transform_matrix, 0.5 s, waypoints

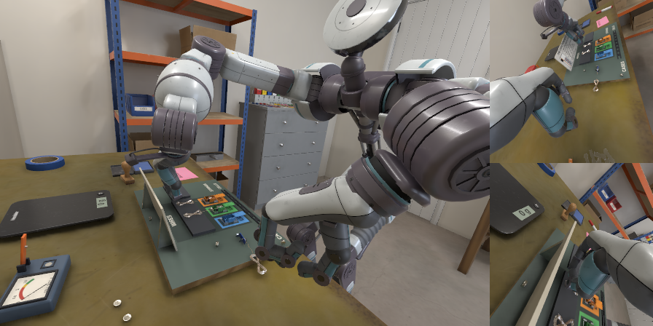R 738 -88 42, -24 -4 -97, -2 -100 4, 0, tips 24 47 134, 28 67 136, 9 54 83. L 693 340 106, 0 0 -100, -50 87 0, 3, tips 24 -42 133, 27 -76 136, 9 -54 93. Base. Camera 918 526 357, -53 -79 -31, -84 53 9
right matrix: 0.972 -0.018 -0.235 0.738 -0.028 -0.999 -0.038 -0.088 -0.234 0.044 -0.971 0.042; gripper: 0.000; thumb: 0.024 0.047 0.134; index: 0.028 0.067 0.136; middle: 0.009 0.054 0.083
left matrix: -0.868 -0.496 -0.001 0.693 -0.496 0.868 -0.002 0.340 0.001 -0.001 -1.000 0.106; gripper: 0.003; thumb: 0.024 -0.042 0.133; index: 0.027 -0.076 0.136; middle: 0.009 -0.054 0.093
base: 0.000 0.000 0.000

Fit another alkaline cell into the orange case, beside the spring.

right matrix: 0.614 -0.768 -0.183 0.679 -0.783 -0.622 -0.019 -0.074 -0.100 0.155 -0.983 0.048; thumb: 0.025 0.054 0.130; index: 0.029 0.060 0.131; middle: 0.009 0.056 0.079
left matrix: -0.868 -0.496 -0.002 0.694 -0.496 0.868 -0.004 0.340 0.003 -0.002 -1.000 0.106; index: 0.026 -0.076 0.136
